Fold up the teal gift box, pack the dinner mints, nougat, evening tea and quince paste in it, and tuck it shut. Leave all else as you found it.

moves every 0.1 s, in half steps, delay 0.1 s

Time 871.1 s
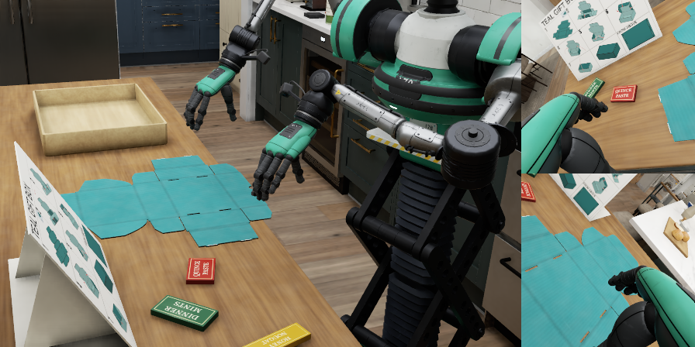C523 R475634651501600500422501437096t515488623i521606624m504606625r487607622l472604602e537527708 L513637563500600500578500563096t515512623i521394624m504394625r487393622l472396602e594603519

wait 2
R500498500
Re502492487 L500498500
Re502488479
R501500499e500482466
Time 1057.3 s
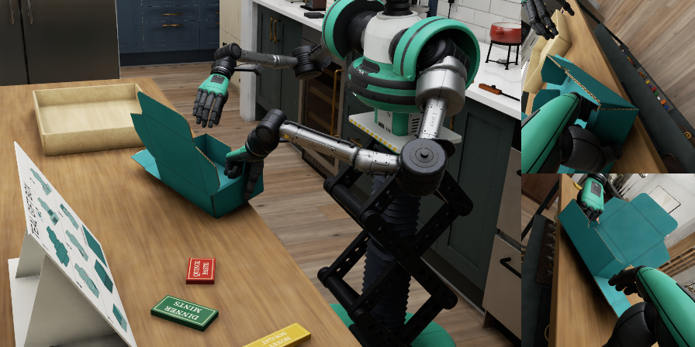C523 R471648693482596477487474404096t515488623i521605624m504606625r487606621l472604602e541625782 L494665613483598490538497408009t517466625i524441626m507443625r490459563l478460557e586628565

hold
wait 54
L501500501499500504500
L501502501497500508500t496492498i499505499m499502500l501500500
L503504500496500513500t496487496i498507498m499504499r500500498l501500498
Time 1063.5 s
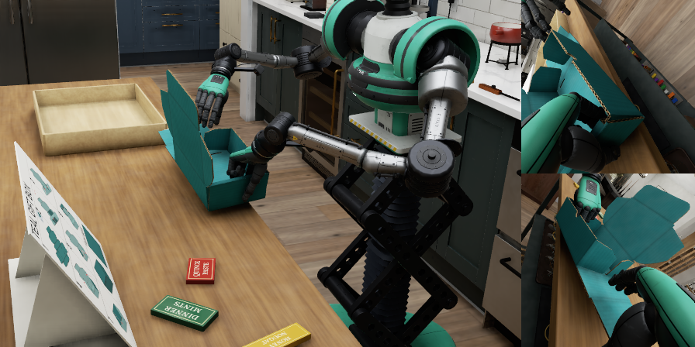C523 R471648693482596477487474404096t515488623i521605624m504606625r487606621l472604602e541625782 L494667613472595485538497408005t514466625i523444625m506447623r490459561l479460555e591628564

L501510501497502508500i499506498m500503499r500499497l500500498
L503510500499500507500l500499498
L503510500499500507500
L501510499499500507500r500499498l500499498
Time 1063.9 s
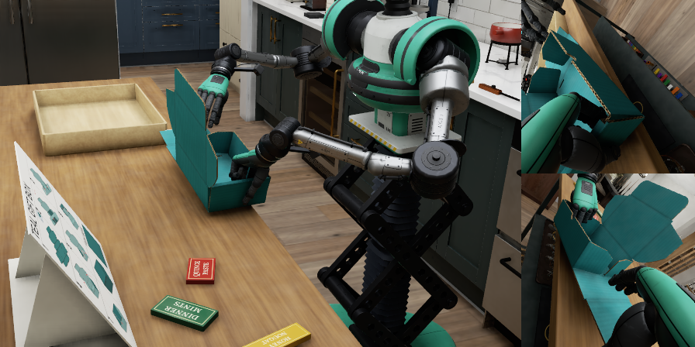C523 R471648693482596477487474404096t515488623i521605624m504606625r487606621l472604602e541625782 L494669613467593484538497408005t514466625i524444625m506447624r490457559l478459552e593629564

L503508500497500506500
L501504501499500504500
hold
hold
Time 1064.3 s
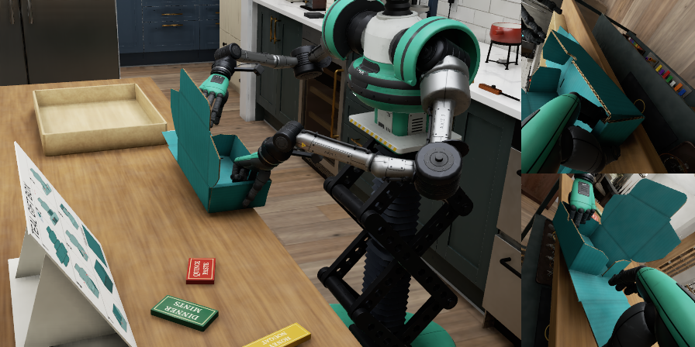C523 R471648693482596477487474404096t515488623i521605624m504606625r487606621l472604602e541625782 L495670613464592482538497408005t514466625i524444625m506447624r490456558l478458551e594629564

hold
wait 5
Li499507497m500502499r500501498
hold
hold
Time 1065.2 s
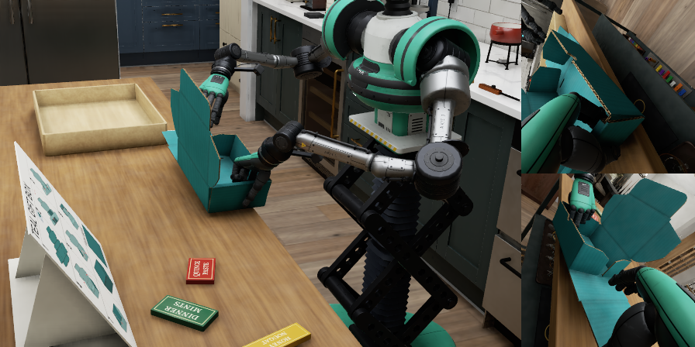C523 R471648693482596477487474404096t515488623i521605624m504606625r487606621l472604602e541625782 L495670613464592483538497408005t514466625i524444625m506447623r490456557l478458551e594629564

hold
hold
hold
hold
Lt500482494m500501500
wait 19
Li498508497m500500501
hold
